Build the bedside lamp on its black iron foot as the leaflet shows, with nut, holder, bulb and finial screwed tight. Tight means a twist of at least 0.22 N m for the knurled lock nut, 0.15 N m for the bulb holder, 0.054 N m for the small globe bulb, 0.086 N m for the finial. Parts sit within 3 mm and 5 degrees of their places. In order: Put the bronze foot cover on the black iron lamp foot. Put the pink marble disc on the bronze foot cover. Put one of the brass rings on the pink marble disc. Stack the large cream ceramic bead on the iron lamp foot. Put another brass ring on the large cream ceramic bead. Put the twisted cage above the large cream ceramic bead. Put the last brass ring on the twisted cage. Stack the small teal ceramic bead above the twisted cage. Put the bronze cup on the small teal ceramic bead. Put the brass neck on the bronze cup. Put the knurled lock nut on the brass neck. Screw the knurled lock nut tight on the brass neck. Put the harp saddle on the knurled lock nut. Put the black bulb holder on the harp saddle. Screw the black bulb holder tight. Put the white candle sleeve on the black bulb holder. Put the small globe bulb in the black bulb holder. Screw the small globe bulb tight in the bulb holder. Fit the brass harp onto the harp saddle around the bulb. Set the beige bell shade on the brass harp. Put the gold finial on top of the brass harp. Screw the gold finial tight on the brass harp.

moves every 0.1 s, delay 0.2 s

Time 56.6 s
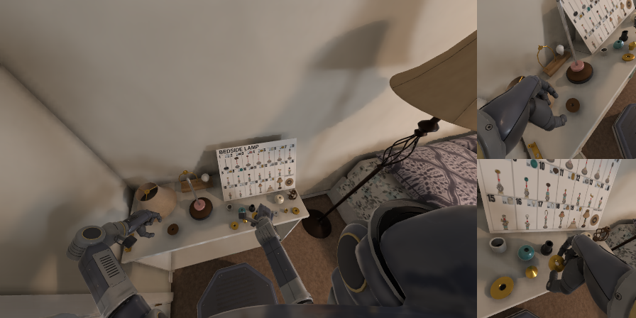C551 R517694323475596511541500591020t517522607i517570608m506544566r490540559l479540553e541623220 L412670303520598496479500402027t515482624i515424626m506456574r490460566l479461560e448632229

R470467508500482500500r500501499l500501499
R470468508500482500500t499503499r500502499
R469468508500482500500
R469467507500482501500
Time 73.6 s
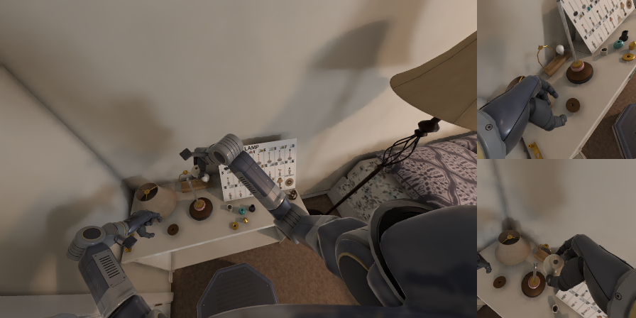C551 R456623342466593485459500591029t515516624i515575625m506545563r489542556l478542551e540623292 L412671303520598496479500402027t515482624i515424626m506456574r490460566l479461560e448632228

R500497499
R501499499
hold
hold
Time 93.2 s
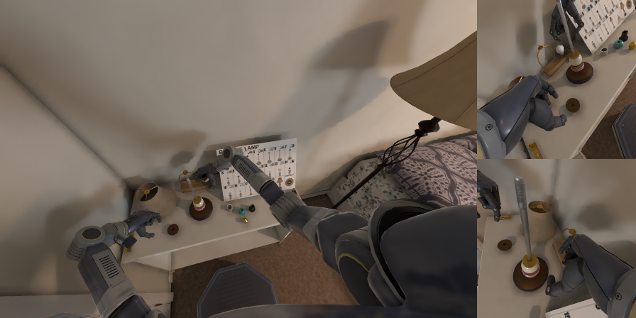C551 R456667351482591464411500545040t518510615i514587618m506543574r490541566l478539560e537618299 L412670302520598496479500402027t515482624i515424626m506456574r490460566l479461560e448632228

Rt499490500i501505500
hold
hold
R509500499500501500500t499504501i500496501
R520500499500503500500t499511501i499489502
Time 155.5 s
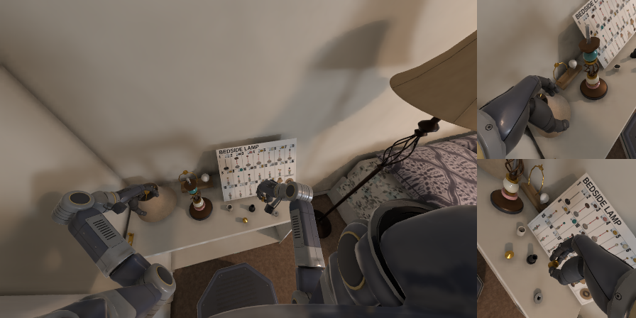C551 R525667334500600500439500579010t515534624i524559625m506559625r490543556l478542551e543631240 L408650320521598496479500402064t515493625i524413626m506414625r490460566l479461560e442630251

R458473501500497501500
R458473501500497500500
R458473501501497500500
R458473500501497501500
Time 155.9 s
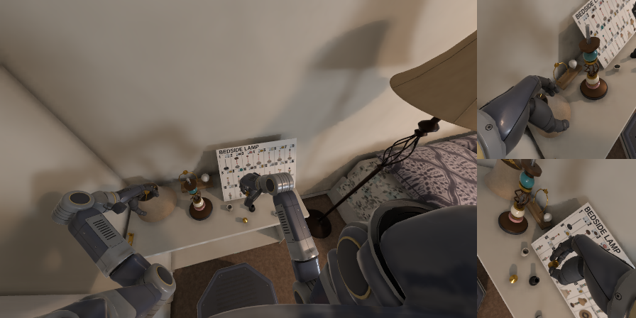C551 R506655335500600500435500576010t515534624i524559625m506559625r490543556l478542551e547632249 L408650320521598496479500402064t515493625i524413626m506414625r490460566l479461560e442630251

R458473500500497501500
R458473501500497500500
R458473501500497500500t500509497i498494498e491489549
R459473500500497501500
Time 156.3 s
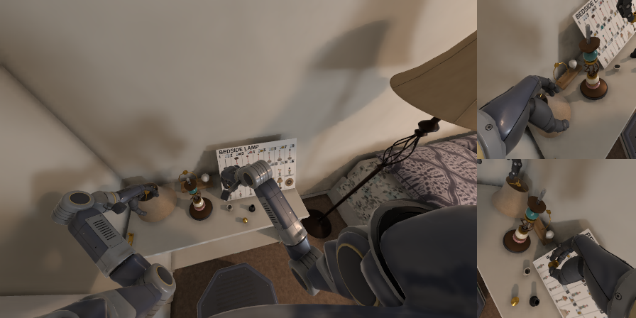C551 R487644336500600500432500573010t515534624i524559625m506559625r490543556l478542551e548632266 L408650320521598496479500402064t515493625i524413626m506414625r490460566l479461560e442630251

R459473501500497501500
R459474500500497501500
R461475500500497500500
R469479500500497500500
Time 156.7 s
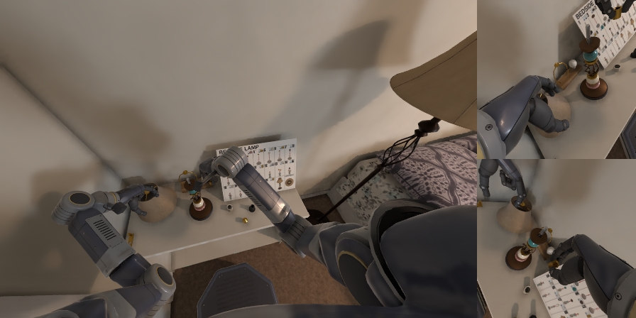C551 R468632336500600500429500570010t515534624i524559625m506559625r490543556l478542551e541626286 L408650320521598496479500402064t515493625i524413626m506414625r490460566l479461560e442630251

R478484500
R489492499500499501500
R497497499
hold
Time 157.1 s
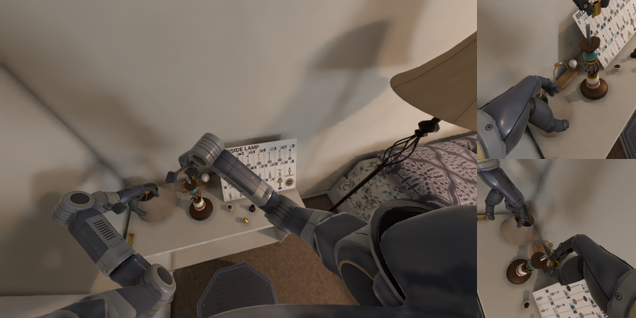C551 R454623337500600500426500567010t515534624i524559625m506559625r490543556l478542551e532618297 L408650319521598496479500402064t515493625i524413626m506414625r490460566l479461560e442630251

hold
hold
hold
R501499499
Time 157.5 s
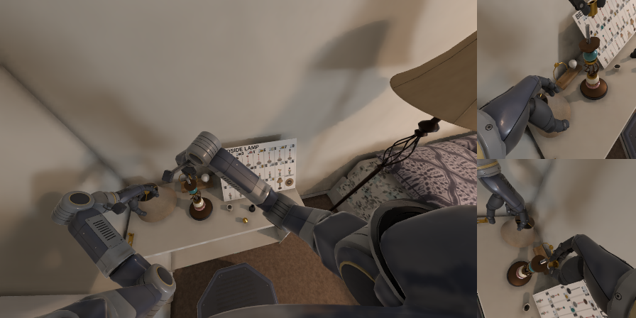C551 R452623337500600500426500567010t515534624i524559625m506559625r490543556l478542551e531618298 L408650319521598496479500402064t515493625i524413626m506414625r490460566l479461560e442630251

hold
R502498499
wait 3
R494500498
R488501497t500509498
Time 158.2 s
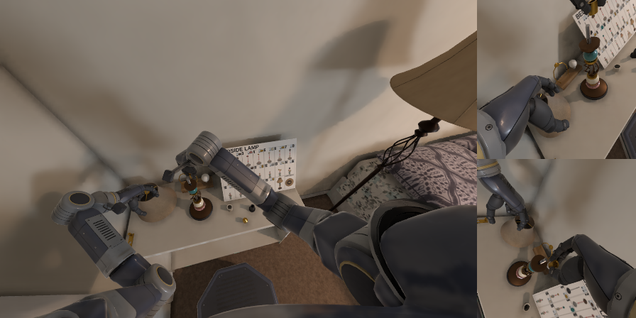C551 R453622337500600500426500567010t515534624i524559625m506559625r490543556l478542551e531618298 L408650320521598496479500402064t515493625i524413626m506414625r490460566l479461560e442630251

R490504497
R495505499
R498506499
R501506499
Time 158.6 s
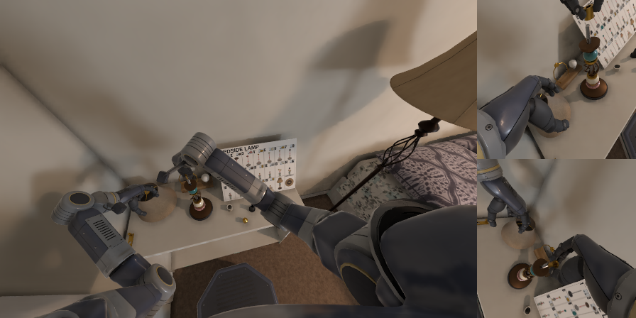C551 R449623336500600500426500567010t514533624i524558625m506559625r490543556l478542551e529617298 L408650319521598496479500402064t515493625i524413626m506414625r490460566l479461560e442630251

R502507499
R501506499
R501505499
hold
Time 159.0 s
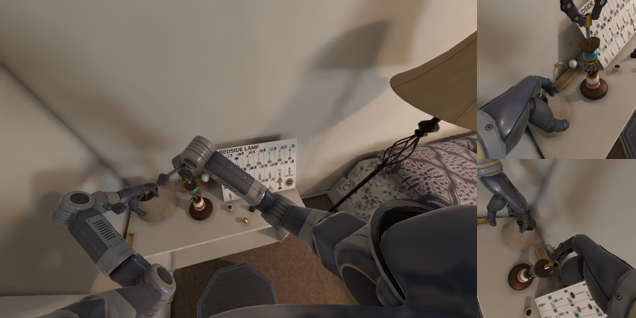C551 R448626336500600500426500567010t514533624i524558625m506559625r490543556l478542551e530618297 L408650319521598496479500402064t515493625i524413626m506414625r490460566l479461560e442630251

hold
hold
hold
R501507499
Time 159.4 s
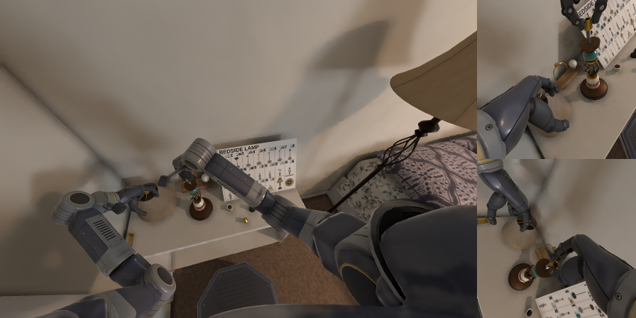C551 R448628336500600500426500567010t514533624i524558625m506559625r490543556l478542551e530618296 L408650320521598496479500402064t515493625i524413626m506414625r490460566l479461560e442630251

R501514499
R502516499
R502514499
R501511499
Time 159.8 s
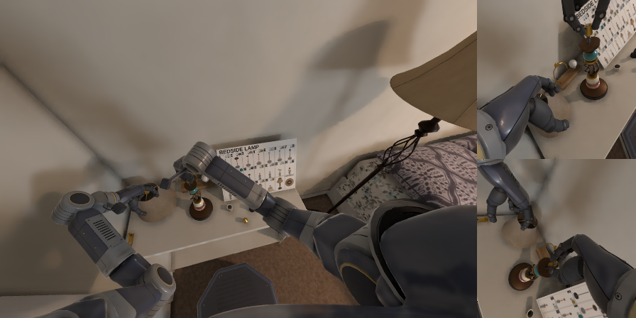C551 R448631336500600500426500567010t514533624i524558625m506559625r490543556l478542551e531619295 L408650320521598496479500402064t515493625i524413626m506414625r490460566l479461560e442630251

R501509499
hold
hold
hold
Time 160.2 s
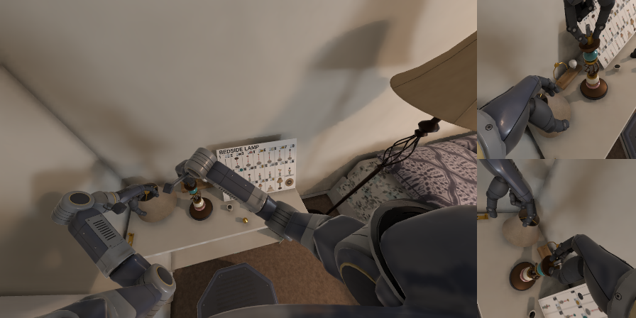C551 R448636336500600500426500567010t514533624i524558625m506559625r490543556l478542551e532621293 L408650320521598496479500402064t515493625i524413626m506414625r490460566l479461560e442630251

Rt500507498i499496499m500496498 L501507499
Rt500502500i500499500m500499500 L501517499
Rt500499500i500501500m500501500 L501528500
Rt500498500i500502500m500502500 L502534500
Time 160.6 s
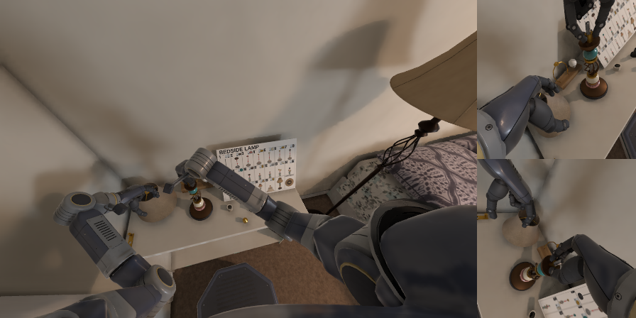C551 R448636336500600500426500567010t514534624i524558625m506559625r490543556l478542551e532621293 L408652319521598496479500402064t515493625i524413626m506414625r490460566l479461560e442630250

R501492499t500497500i500503500m500503500 L502530499
R502482500t500496500i500504500m500504500 L501521499
R502473501t500488500i500513500m500512500r500498504l500498503 L501510499
R505471502t501489500m500512500r500499504l500499503
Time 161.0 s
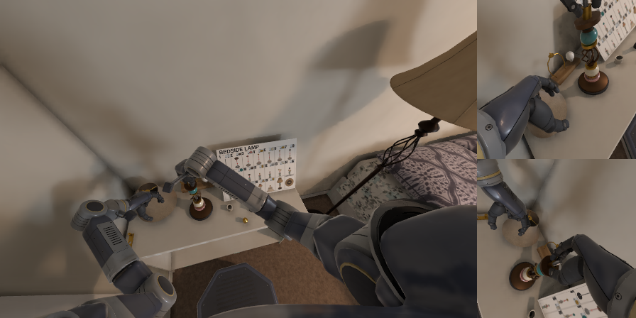C551 R448634336500600500426500567016t514531624i524562625m506562625r490543556l478542551e532621293 L408666320521598496479500402064t515493625i524413626m506414625r490460566l479461560e443631246

R517476507500499500500r500498507l501498506
R531484512500497500500l501499502
R540502507500495500500r500500504l501498504
R544519498500493500500r500500502
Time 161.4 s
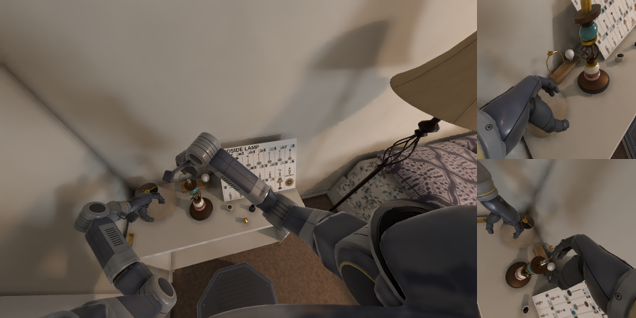C551 R452624338500600500425500567038t515520624i524573625m506573625r490541560l478541554e531618297 L408668320521598496479501402064t515493625i524413626m506414625r490460566l479461560e444631245

R545527492500493500500r500500502l500500503
R544529490500493500500r500500502l500500502
R543529490500492499500r500500502 L500500499
R542529491500492499500
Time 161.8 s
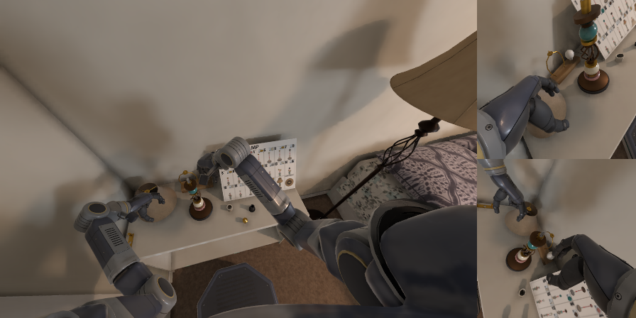C551 R472632338499600500419499558040t515519624i524574625m506574625r490541565l479539558e542625288 L408667319521598496479500402064t515493625i524413626m506414625r490460566l479461560e443631245

R543530492499492500500
R543530492499492500500
R543529491500492499500
R543528491500492499500
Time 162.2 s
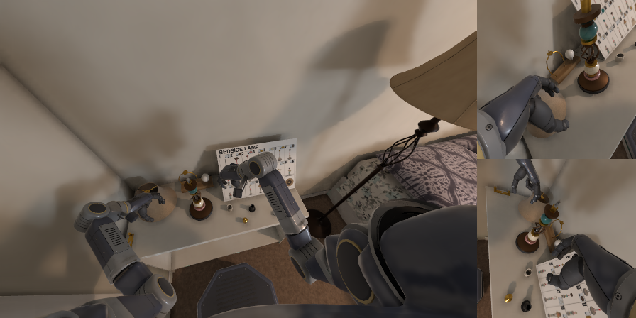C551 R491645335499600500412499548040t515519624i524574625m506574625r490541566l478539559e549631269 L408668320521598496479500402064t515493625i524413626m506414625r490460566l479461560e443631245

R543528491500492500500
R543529491500492500500
R543530491500492499500
R543529491500493499500
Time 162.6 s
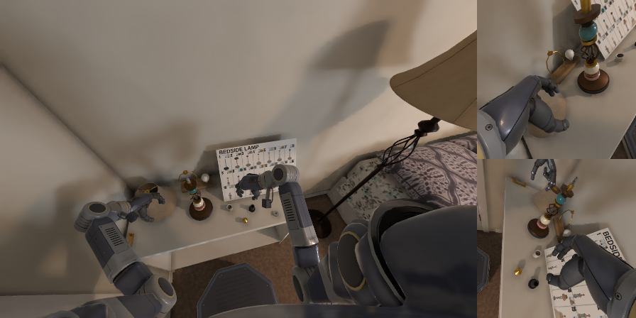C551 R510658331499600500407499538040t515519624i524574625m506574625r490541566l478539559e548632255 L408668320521598496479500402064t515493625i524413626m506414625r490460566l479461560e443631246

R543529491500493499500
R543529491500492500500
R543529492500492500500
R543529492500492499500
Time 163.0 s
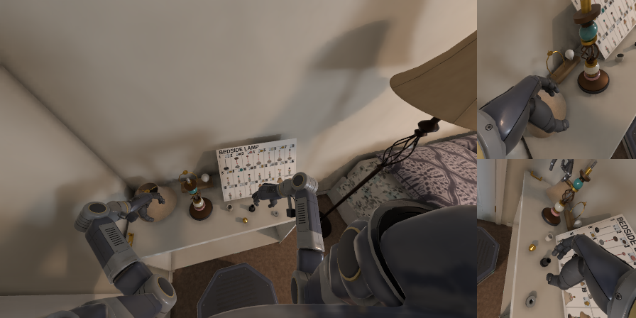C551 R529671327500600500404500527040t515519624i524574625m506574625r490541566l478539559e545632250 L408668320521598496479500402064t515493625i524413626m506414625r490460566l479461560e443631246

R540529493500492499500
R534529496500493499500
R519526502500496499500
R504521508
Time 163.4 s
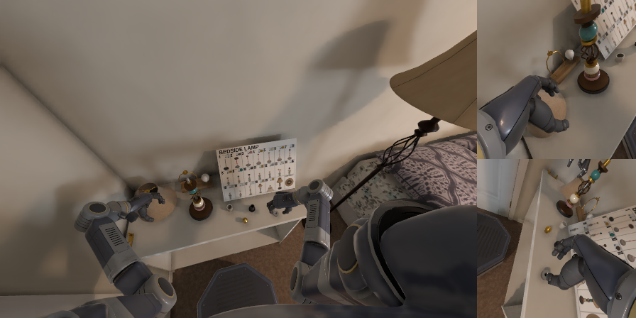C551 R547684324499600500401500515040t515519624i524574625m506574625r490541566l478539559e545632254 L408668320521598496479500402064t515493625i524413626m506414625r490460566l479461560e443631246

R498512506500499500500
R498504502
hold
hold
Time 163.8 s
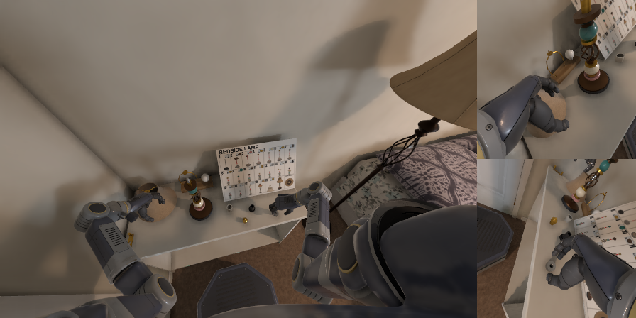C551 R549692326500600499401500513040t515519624i524574625m506574625r490541566l478539559e547632258 L408668320521598496479500402064t515493625i524413626m506414625r490460566l479461560e443631245

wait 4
R499500500
hold
hold
hold
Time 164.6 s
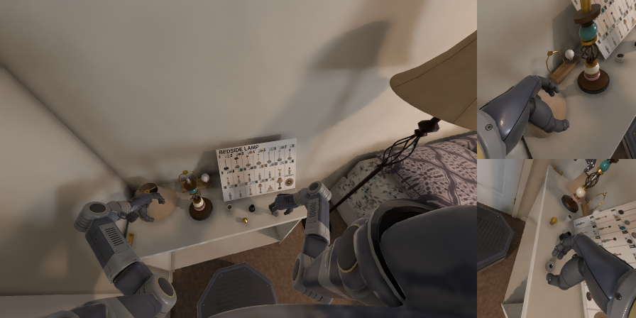C551 R549692327500600500401500512040t515519624i524574625m506574625r490541566l478539559e548632258 L408668320521598496479500402064t515493625i524413626m506414625r490460566l479461560e443631245

R498504502
R496509505
R495512506
R496514505
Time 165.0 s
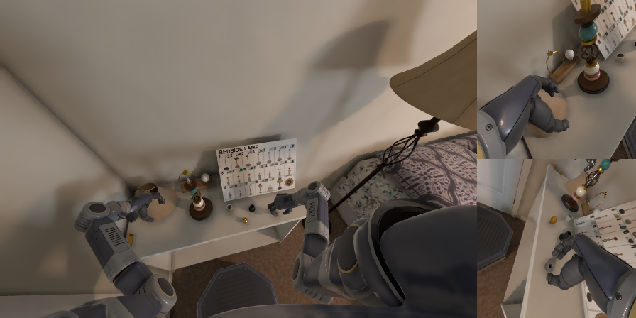C551 R548694328500600499401500512040t515519624i524574625m506574625r490541566l478539559e548632259 L408668320521598496479500402064t515493625i524413626m506414625r490460566l479461560e443631246

R498514502
R499513500
R500508499
R500503499
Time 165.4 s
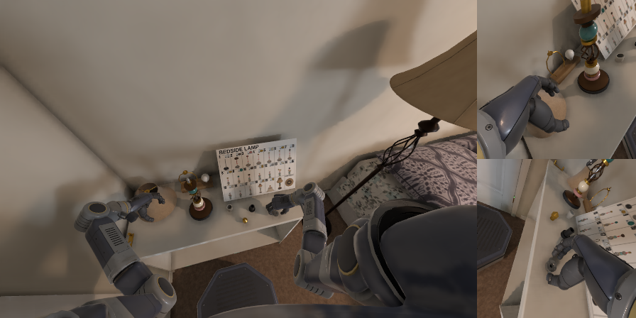C551 R547700330500600499401500512040t515519624i524574625m506574625r490541566l478539559e549632261 L408668320521598496479500402064t515493625i524413626m506414625r490460566l479461560e443631245

hold
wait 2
Rt500505500i500495500m501495500
hold
Rt500505500i500495500
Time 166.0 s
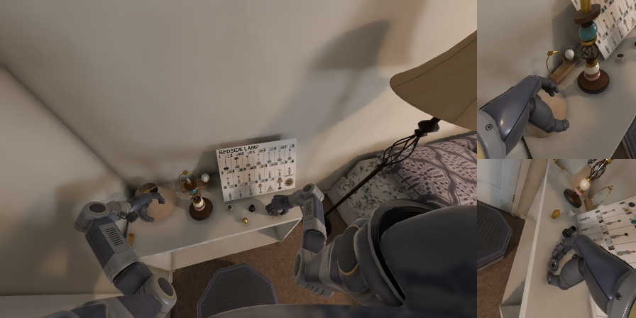C551 R547702330500600500401500512040t515519624i524574625m506574625r490541566l478539559e549632262 L408668320521598496479500402064t515493625i524413626m506414625r490460566l479461560e443631245

Rt500504500i500494500m500495500
Rt500504500i500495500m500495500
Rt500504500i500494500m500495500
Rt500504500i500494500m500495500
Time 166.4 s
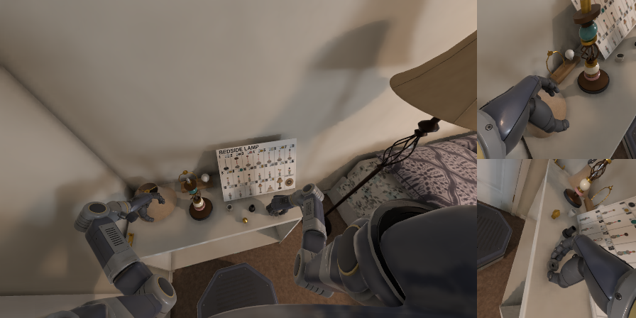C551 R547702330500600500401500512027t515525624i524567626m507568625r490541566l478539559e549632262 L408668320521598496479500402064t515493625i524413626m506414625r490460566l479461560e443631245

Rt500500499i500499500m499500500
Rt500505499i499498499m499498499r500500499
Rt501510497i499497498m500497498r500500497l501501498
Rt501512497i499495498m500495498
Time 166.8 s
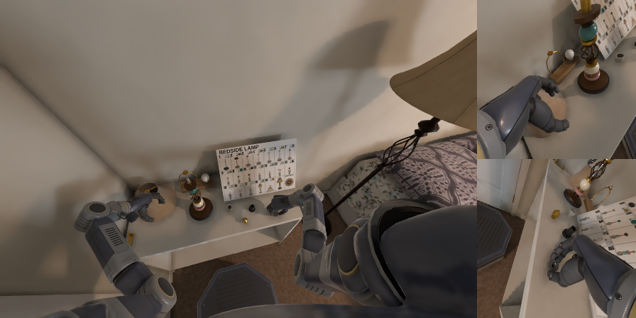C551 R547702330500600500401500512023t515526624i524564626m506565625r490541566l478539559e549632262 L408668320521598496479500402064t515493625i524413626m506414625r490460566l479461560e443631245

Ri499494498r500500497l501501497
Rr500500497
Rt501510498l500500498
Rr500500497l500500498
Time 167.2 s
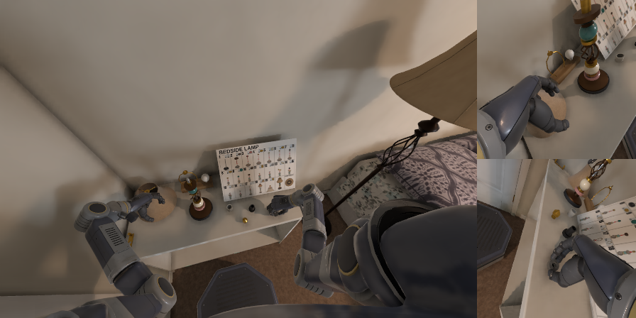C551 R547702330500600500401500512021t515528624i524564625m506564625r490541563l479540557e549632262 L408668320521598496479500402064t515493625i524413626m506414625r490460566l479461560e443631245

Rl500500498
hold
R500497499r500501497l500501498 L500497499
R500491499e502492499 L500491499e502491502
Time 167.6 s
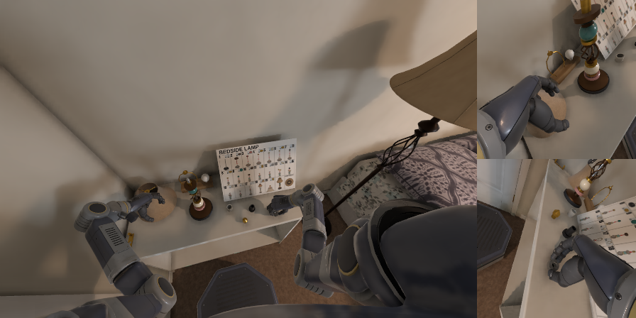C551 R547702330500600500401500512021t515528624i524564625m506564625r490541560l479540554e549632262 L408668320521598496479500402064t515493625i524413626m506414625r490460566l479461560e443631245

R500483499e502483499 L500483499e502482502
R501477500r499501498l500501498e501479499 L501476499e501478502
R500475499e500480499 L500475499e500479502
R500476499e500480499 L500476499e500480501
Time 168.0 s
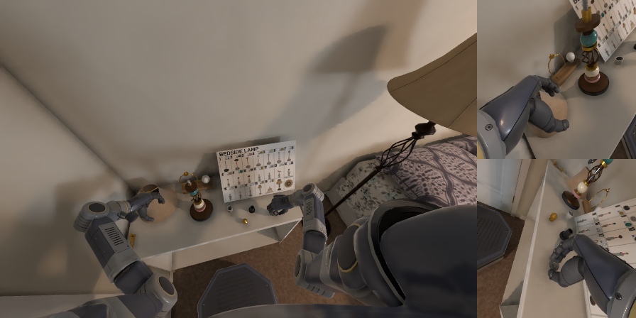C551 R547701330500600500401500512021t515528624i524564625m506564625r490541557l479541553e550632261 L408667320521598496479501402064t515493625i524413626m506414625r490460566l479461560e444631246

R500478499e500480500 L500478499e500480501
R500481500e500480501 L500482499e500480500
R500488499e501480502 L500488499e501481499
R500495499
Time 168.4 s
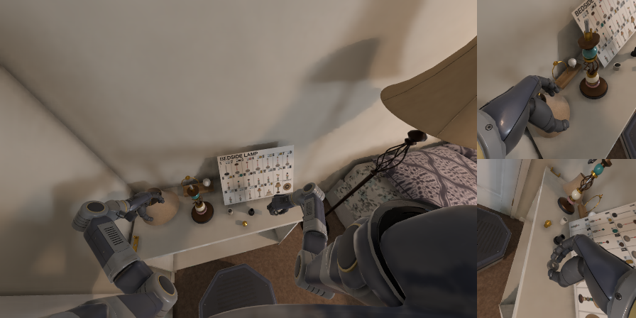C551 R547700330500600500401500512021t515528624i524564625m506564625r490542556l478542551e549632261 L408666320521598496479500402064t515493625i524413626m506414625r490460566l479461560e444631246

hold
hold
hold
hold
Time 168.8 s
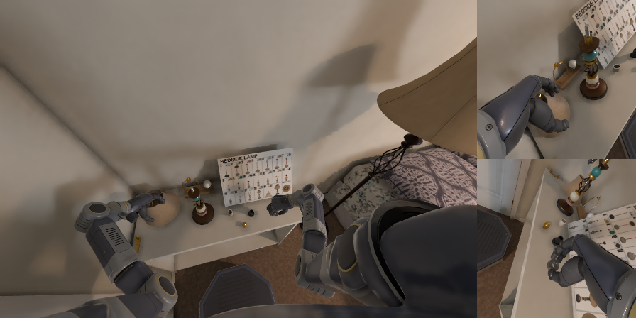C551 R546702330500600500401500512021t515528624i524564625m506564625r490542556l478542551e550632261 L408668320521598496479500402064t515493625i524413626m506414625r490460566l479461560e444631246

R495493500
R489485502501499500500
R481476504500498500500
R475469506500497500500
R471465507500496500500
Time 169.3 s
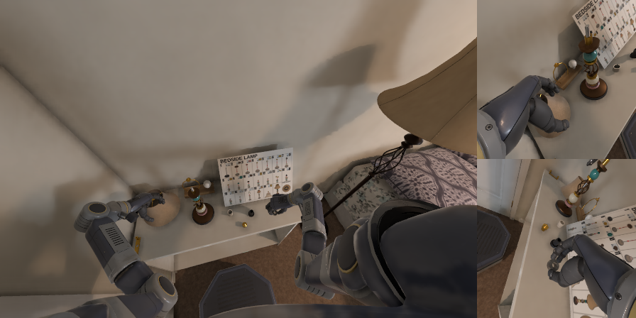C551 R544699330500600500401500512021t515528624i524564625m506564625r490542556l478542551e549632260 L408668320521598496479500402064t515493625i524413626m506414625r490460566l479461560e444631246

R468463507500496500500
R467463507500496500500
R467465507500495500500
R465466507500495500500
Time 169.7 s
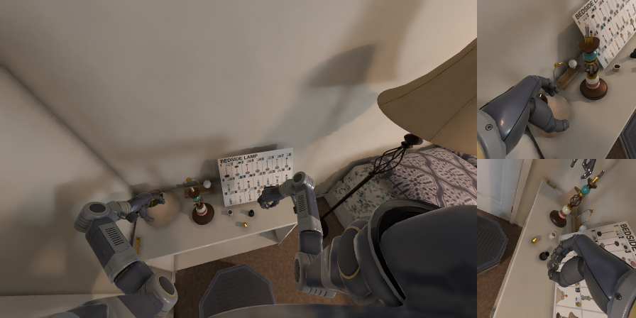C551 R532684334500600500400500506021t515528624i524564625m506564625r490542556l478542551e549632261 L408668320521598496479500402064t515493625i524413626m506414625r490460566l479461560e444631246

R464467506500495501500
R463468505500494501500
R462469505500494500500
R460471505500493500500
